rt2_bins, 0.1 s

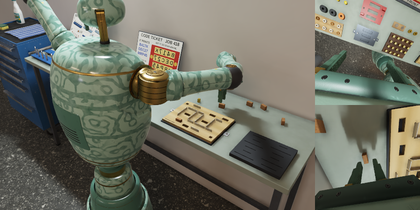R 579 -213 939, -1 0 -100, -99 -12 1, 29. L 337 460 1234, 0 0 -100, 15 -99 0, 110. Base. Camera -529 -812 1692, 61 58 -54, 67 -74 -3

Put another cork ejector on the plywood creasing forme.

0 128 127 125 128 128 128 188 128 128 128 128 128 128 0 128 128 128
